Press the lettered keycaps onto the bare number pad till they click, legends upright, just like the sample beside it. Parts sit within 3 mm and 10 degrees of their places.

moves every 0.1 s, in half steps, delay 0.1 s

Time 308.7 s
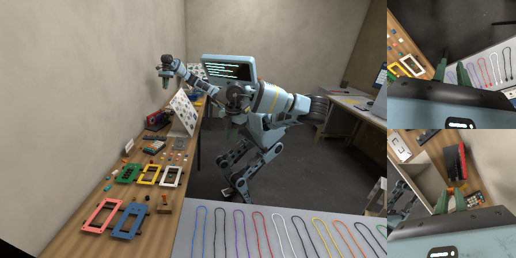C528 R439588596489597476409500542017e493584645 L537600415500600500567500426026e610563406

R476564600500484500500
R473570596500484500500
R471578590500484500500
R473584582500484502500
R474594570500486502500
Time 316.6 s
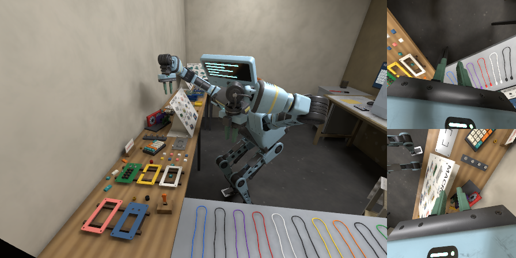C528 R455583540505599491411500454026e484566608 L537600415501600500567500426026e610563406

R556492387504488502500
R558496388504488504500
R562500390502488504500
R566502394502490502500e527482410
R566504400502490502500
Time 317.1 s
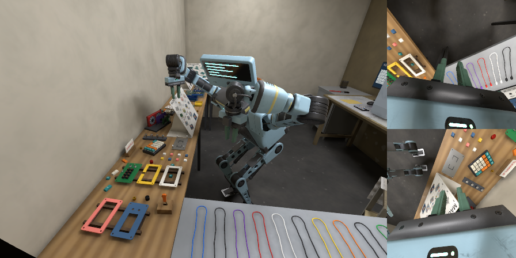C528 R469582512503600495417500445026e486561582 L537600415501600500567500426026e610563406

R561506416502492502500
R550508435502494502500
R534506460500496502500
R521502479
R510500491
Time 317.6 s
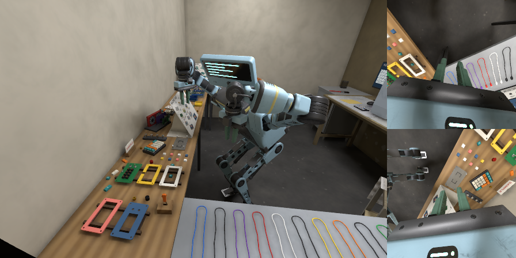C528 R485584491502600498420500439026e494559564 L537600415501600500567500426026e610563406

R502500496
hold
hold
B501501500
B504503502
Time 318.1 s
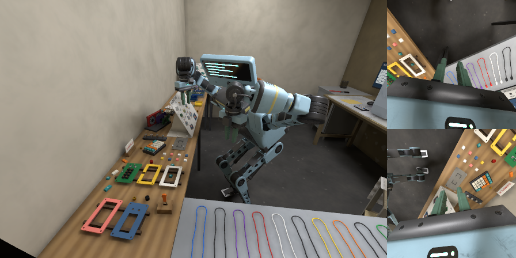C528 R485584490502600497420500439026e494559562 L537600415500600500567500426026e610563406

B511508505
B519515509
B526521512
B532526515
B537530517
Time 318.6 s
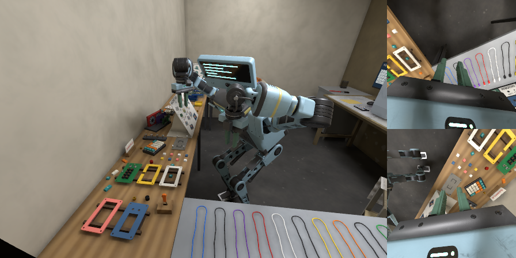C528 R481584477502600497422500437026e489559551 L535600403500600500569500428026e609563398

B540533519
B542535520
B543535521
B543534520
B540532519
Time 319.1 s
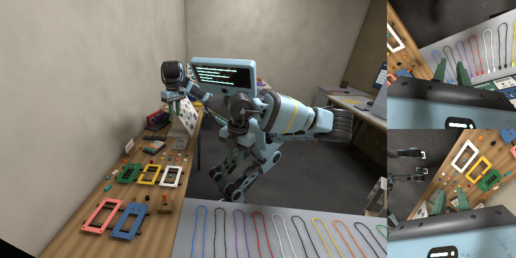C528 R473584441502600498427500431026e475559518 L532600372500600500574500433026e607563373

R500500502 B537530518
B532526516
B526521513
B520516509
B512510505
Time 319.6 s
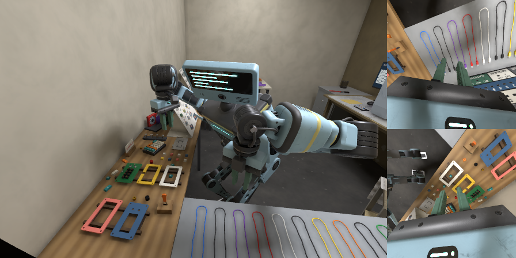C528 R468584413502600498432500427026e466559488 L531600347500600501578500438026e606563352

B505504502
hold
hold
hold
hold
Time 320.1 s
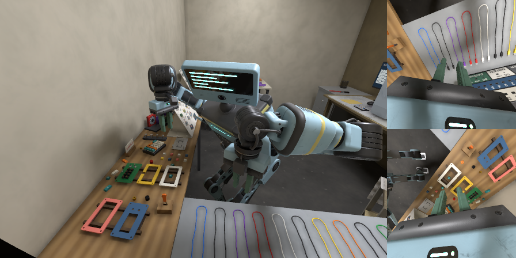C528 R468584411502600498432500427026e464559483 L531600345500600500579500438026e606563349

hold
hold
R498520492500496498500
R493544482498494498500
R488576473496492496500
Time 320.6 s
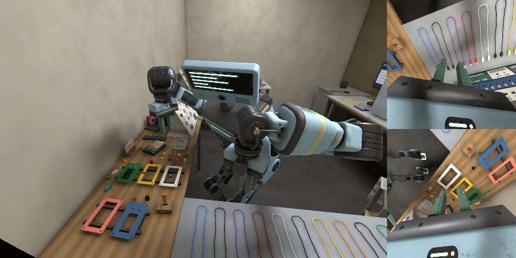C528 R468585410503600497433500426026e464560482 L532600345500600500579500438026e606563349

R486598469496488494500
R486610469496488494500
R488610469496488494500
R488610469496488496500
R488608469496490496500e487556481
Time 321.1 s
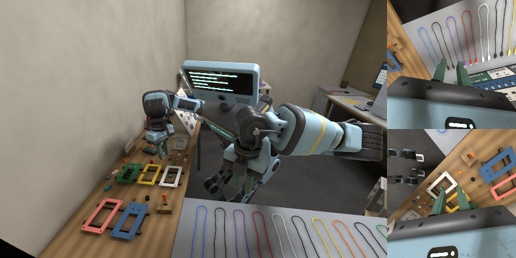C528 R464615400508600494442500419026e456574480 L531600345500600500579500438026e606563349

R488608471498490494500e491558484
R488606473498490494500e493560482
R491592477496492496500
R493572482496494498500
R495548488498496500500
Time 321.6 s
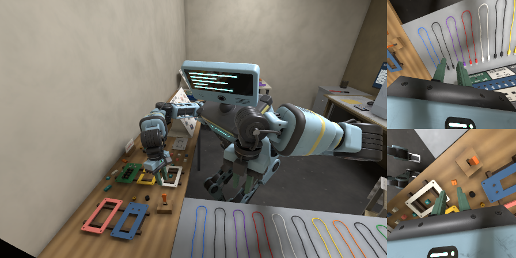C528 R461642393513599492449500414026e454590474 L531600345500600500579500438026e606563349

R500530492
R500514496500498500500
R498508500
hold
hold
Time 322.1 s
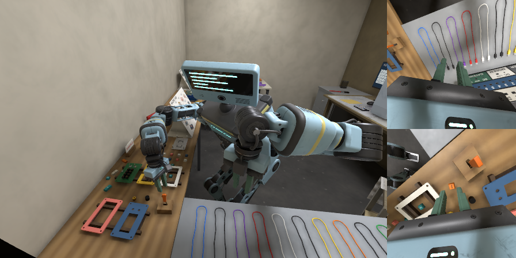C528 R460649391513599493451500413026e454595473 L531600345500600500579500438026e606563349

hold
R502510498496500492500
R504524498491500484500
R504534500491500486500
R504538500496500492500
R504534498498500496500
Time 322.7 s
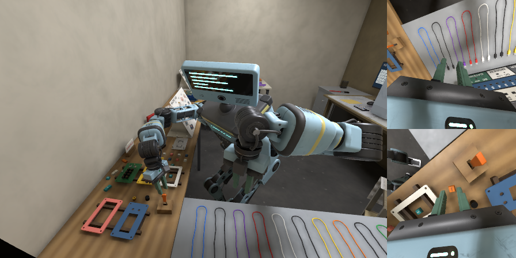C528 R461653391521597488451500413026e452600475 L531600345500600500579500438026e606563349

R504528498
R504518498
R502508498
hold
hold
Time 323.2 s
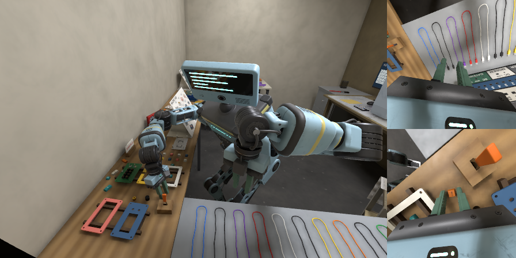C528 R462659391523597487451500413026e452604475 L531600345500600500579500438026e606563349

R502502500500500500474
hold
hold
hold
R500500500
R498488500
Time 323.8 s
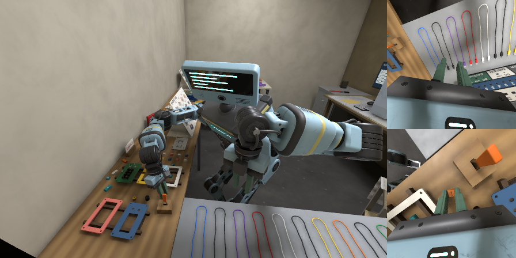C528 R462659391522597487451500413017e451604475 L531600345500600500579500438026e606563349

R494470502
R496442502
R498422500
R502424504502502500500
R505434512502504502500
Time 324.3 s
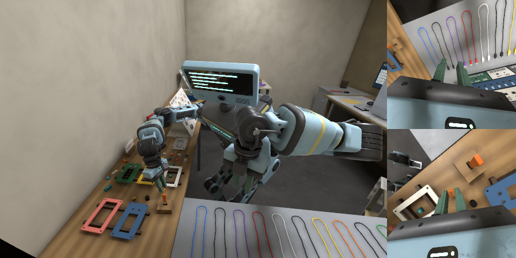C528 R461648391523597487451500413017e452598476 L531600345500600500579500438026e606563349

R507418522502508506500e499442516
R512396531504510508500
R514388537507510510500
R514392537508512508500
R514390537508512508500
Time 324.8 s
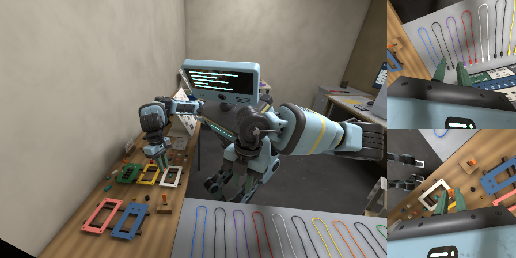C528 R464623398516598489444499417017e452582480 L532600345500600500579500438026e606562349

R514390539507512510500
R514388541507514510500
R514392541508514508500e535434514
R514410533508510508500
R512432527506508506500
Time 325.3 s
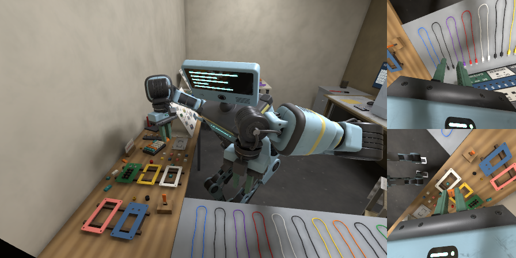C528 R468592409507600494434500425017e459564485 L531600345500600500579500438026e606563349

R507454520504506504500
R503474512502504502500
R502488504
hold
hold
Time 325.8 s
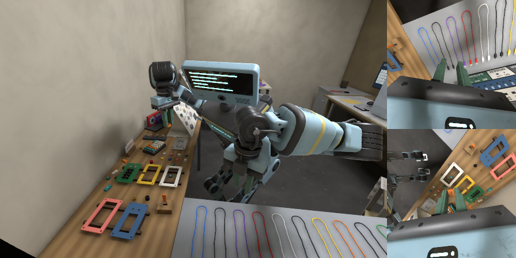C528 R470580414503600497431500428017e463557486 L531600345500600500579500438026e606563349

hold
B499499499
B495495497
B490490494
B485484491
B481479488
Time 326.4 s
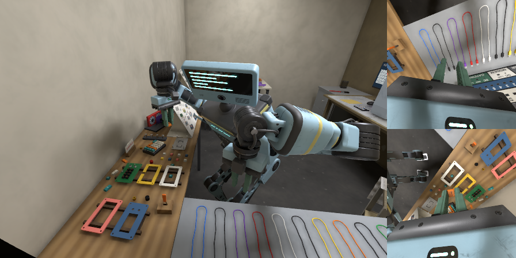C528 R470581417503600497430500429017e464557490 L531600347500600501578500438026e605563351

B477476485
B473473483
B470470481
B468467479
B467465478
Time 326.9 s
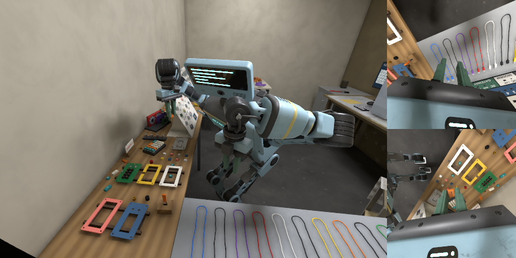C528 R470581442503600497426500433017e469557515 L527600369501600500574500433026e602563368

B467465479
B466465479
B467466479
B469468480
B471470481
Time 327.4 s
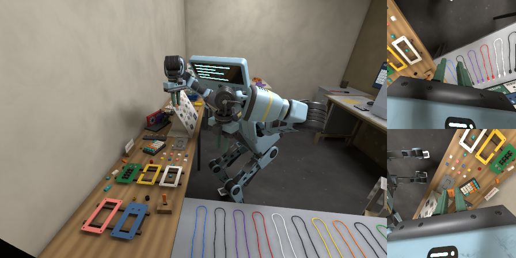C528 R474580477503600497421500439017e478557550 L524600400501600500568500427026e598563392

B474473483
B478477486
B482481488
B486486491
B491491494
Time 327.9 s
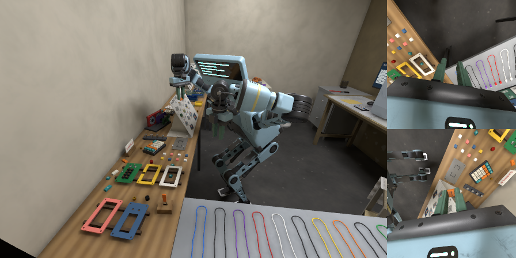C528 R478580503503600496417500444017e486557574 L523600422500600500564500423026e597563410

B496496498
hold
hold
hold
hold
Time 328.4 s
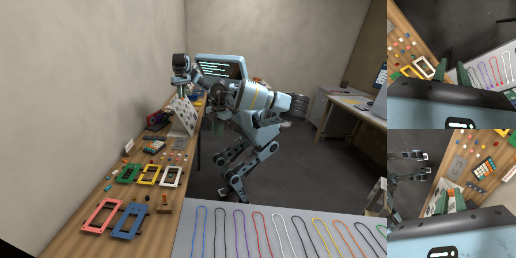C528 R479581507503600496416500445017e488557578 L523600426500600500563500422026e597563413

R487492525498504500500
R473486552498508498500
R459484583496514496500
R452486605494518496500
R449490617494518496500
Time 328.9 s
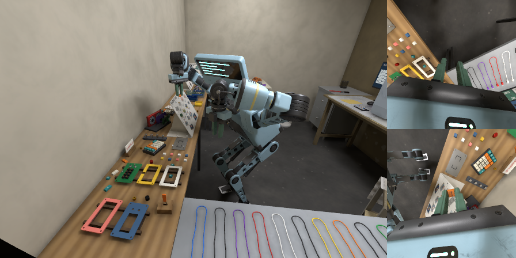C528 R473578517503600494413500450017e485557589 L523600426500600500563500422026e597563413

R451496619496518496500e488514609
R453502619496518496500e496516606
R455506619496518498500
R455514619496518498500
R455520619494518498500
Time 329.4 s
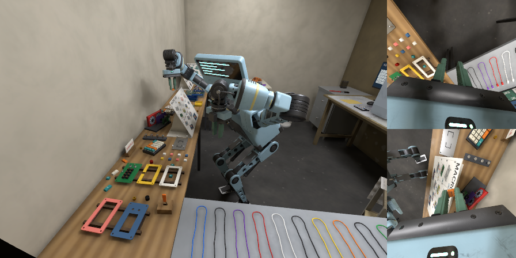C528 R460577550504599488406500467017e482562619 L523600426500600500563500422026e597563413

R455524617494518498500e515534591
R457528617496518498500
R457534615496518498500
R456542613496518498500
R456548611496518500500
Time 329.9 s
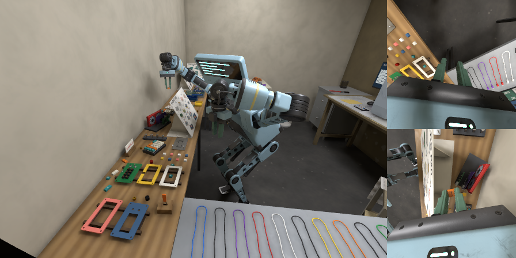C528 R447585583503598481401500483017e486573643 L523600426500600500563500422026e597563413

R458554607496518500500e528540561
R458562603496518500500e529538554
R459568596496518500500
R459578591498518500500
R461588584498518500500
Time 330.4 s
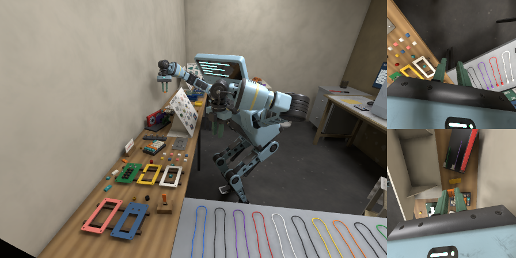C528 R435601612500597476400500501017e493586659 L523600426500600500563500422026e597563413

R464598574498516502500
R468604562498514502500
R475612546498510500500
R480616533500508500500
R487600521500506502500e513524515
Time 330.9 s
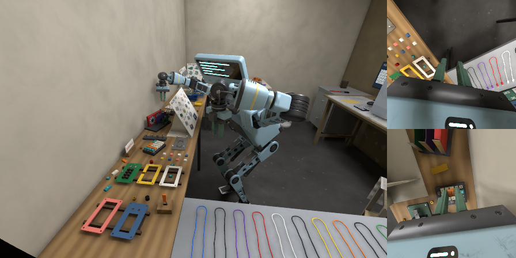C528 R425629631497597474401501515017e498597667 L523600426500600500563500422026e597563413

R494576508e511514511
R500548502e504508506
R500528500
R500514500
R500506500
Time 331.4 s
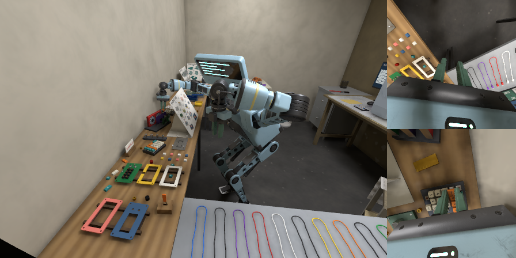C528 R424647633495597475402500517017e500602669 L523600426500600500563500422026e597563413

R500502500
hold
hold
R502504498
R502508496
R502508498
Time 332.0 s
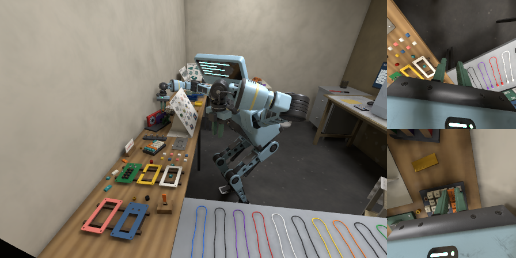C528 R424649633495597474402500517017e500602669 L523600426500600500563500422026e597563413

R500506498
R500504500
hold
hold
hold
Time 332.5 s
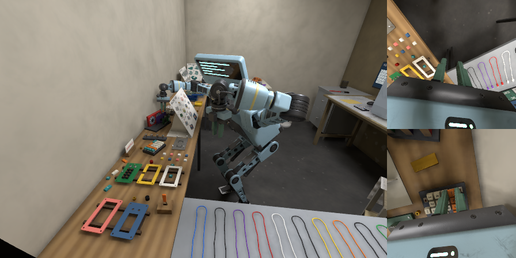C528 R424650633495597475402500517017e500602670 L523600426500600500563500422026e597563413

R500500500500500500510
R500500500500500500505
hold
hold
R500498500514500497500
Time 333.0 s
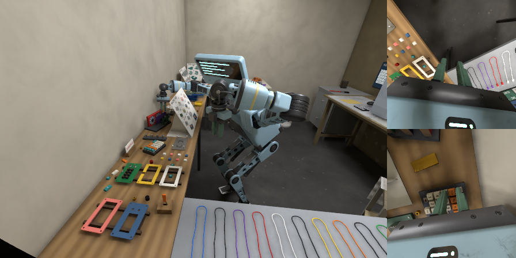C528 R424650633495597475402500517022e500602670 L523600426500600500563500422026e597563413

R500496502542500492500
R498492502548500491500
hold
R500498502506500500500
hold
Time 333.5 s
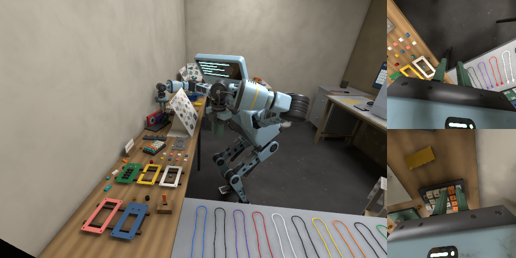C528 R424649633500600499402500517022e494600664 L523600426501600500563500422026e597563413

hold
hold
hold
R500500498
hold
hold
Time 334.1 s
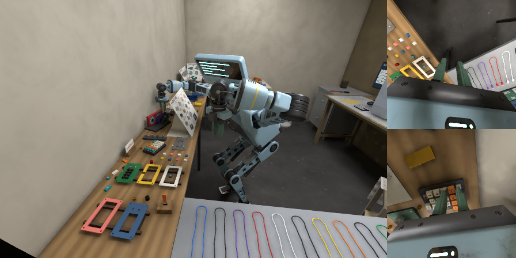C528 R424649633500600499402500517022e495600665 L523600426500600500563500422026e597563413

hold
R500502500500500500478
hold
R500500500
hold
R500502500
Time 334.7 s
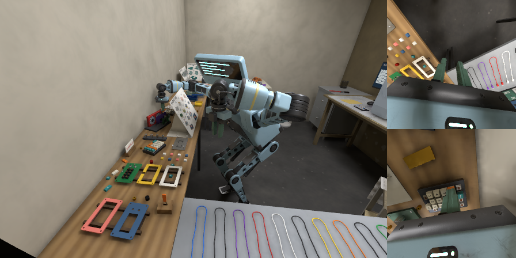C528 R424649633500600499402500517000e494600664 L523600426500600500563500422026e597563413

R500512500
R500522500
R500518500
hold
R500506500
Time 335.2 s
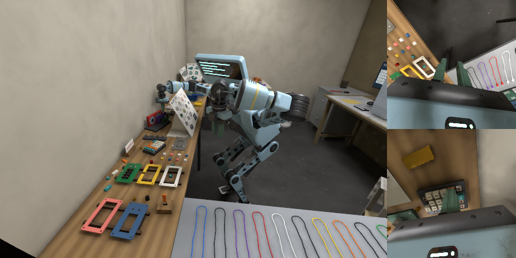C528 R424651633499600499402499518000e495600665 L524600426500600500563500422026e597563413

R500494500
R500492500500500498500
hold
hold
hold
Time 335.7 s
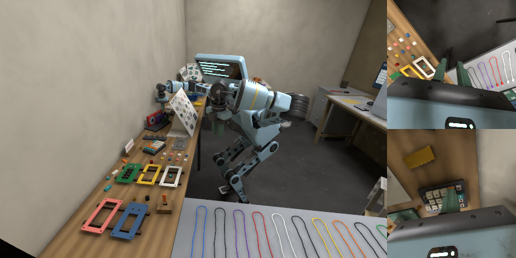C528 R424650633500600499402500517000e494600664 L523600426500600500563500422026e597563413

R505476510500498500526
R509446522498496500500
R514416533496488502500
R520396535496480500500e519474511
R518386507498474500500e502462496
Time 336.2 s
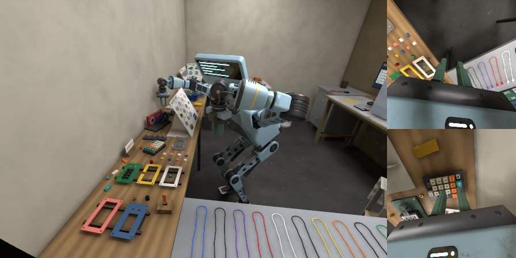C528 R426636638499600498401500511026e497598666 L523600426500600500563500422026e597563413

R512388471504472500500
R504400434508472500500
R499414410510474499500
R498430396512476499500
R496440390514480501500e462446428
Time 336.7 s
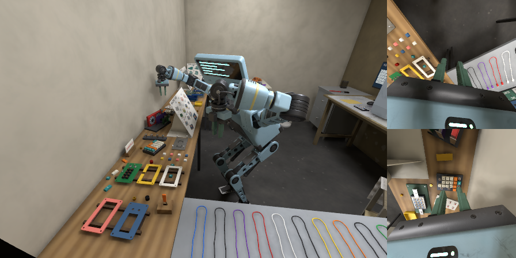C528 R429609624500600503401500485026e492587659 L523600426501600500563500422026e597563413

R495448386514482503500e467440422
R495454382512482503500e471440414
R495462380512484503500e473450407
R497466378512486505500e476456401
R499472378514486505500e480462393
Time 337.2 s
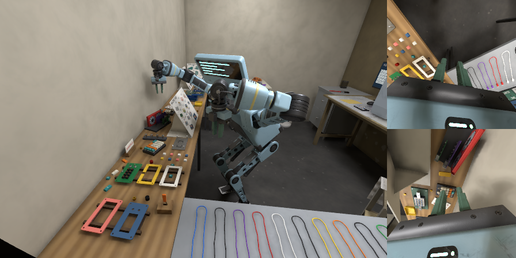C528 R428596592495599515405500469026e482572636 L523600426500600500563500422026e597563413

R499476380512488505500e488468391
R500484398510490505500e494476404
R501492422508492504500e497486422
R503496448506496504500
R502498468
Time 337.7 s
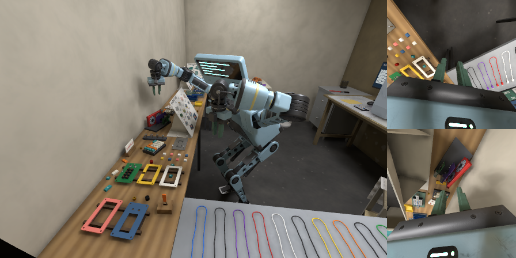C528 R428591564490596525408501460026e479564609 L523600426501600500563500422026e597563413

R499498486
R500500496500498500500
hold
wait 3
R500500502
hold
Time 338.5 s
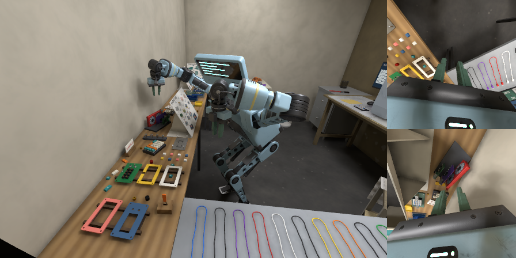C528 R428591561489596526409500459026e479564604 L523600426500600500563500422026e597563413

R500500502
hold
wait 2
B501501500
B502504501
B504508503
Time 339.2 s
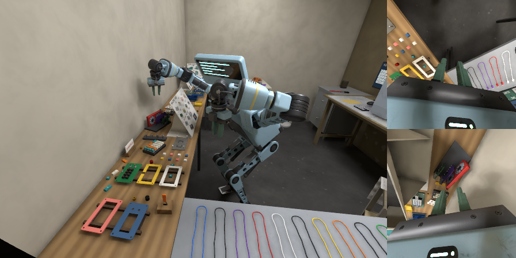C528 R428591561489596526409500459026e479564605 L523600426500600500563500422026e597563413

B506511505
B507515506
B509519507
B511522509
B512525510
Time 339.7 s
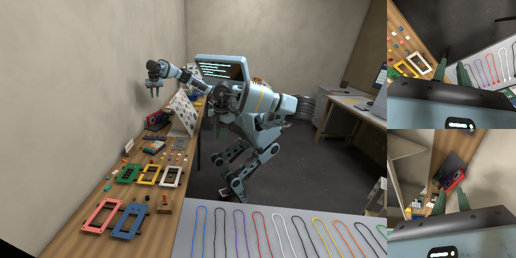C528 R427591549488596525410500457026e477564595 L525600415500600500565500424026e598563405

B514528511
B515530511
B516532512
B516534513
B517536514
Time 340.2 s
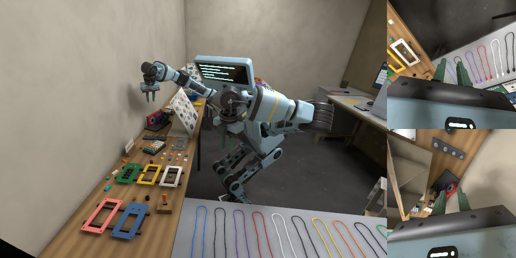C528 R425591523487596525412500453026e474564572 L529600394500600500568500427026e603563388

B518537515
B518537515
B519538515
B519538515
B518537514
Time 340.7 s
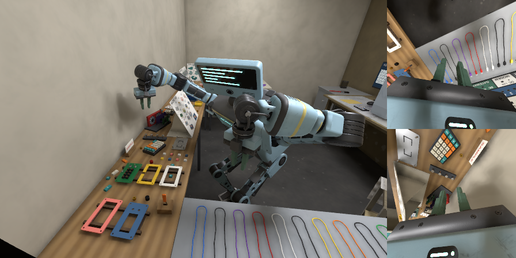C528 R425591490485596524415500448026e470564542 L536600367500600500572500431026e610563366

B517536514
B517535514
B516533513
B515531512
B515529511
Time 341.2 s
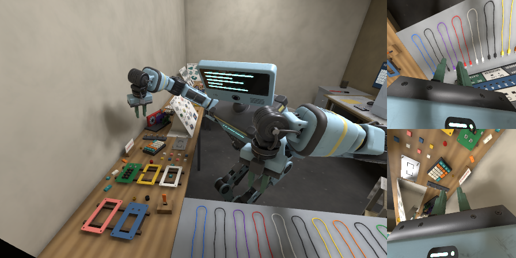C528 R426591460484596524417500444026e469564514 L544600343500600500576500435026e617563345

B513527510
B512524509
B510520508
B508516507
B506513505
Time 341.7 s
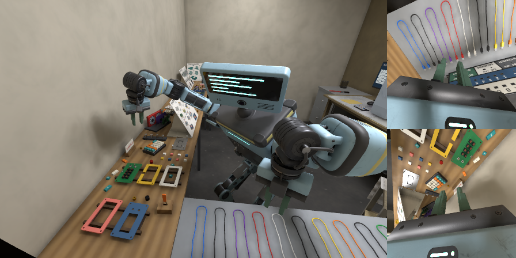C528 R428591439483596523420500441026e468564493 L549600326500600500578500438026e623563331

B505510504
B503506502
hold
hold
hold
